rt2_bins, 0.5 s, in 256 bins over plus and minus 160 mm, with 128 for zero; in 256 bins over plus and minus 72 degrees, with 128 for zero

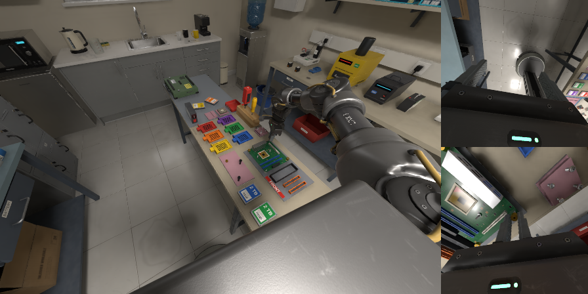R 571 -551 55, 0 0 -100, 91 -42 0, 15. L 477 416 438, 0 0 -100, 0 -100 0, 110. Base. Camera 121 -30 704, 59 -25 -77, -39 -92 0

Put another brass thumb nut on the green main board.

0 128 128 122 128 128 128 233 128 128 128 128 128 128 0 128 128 128
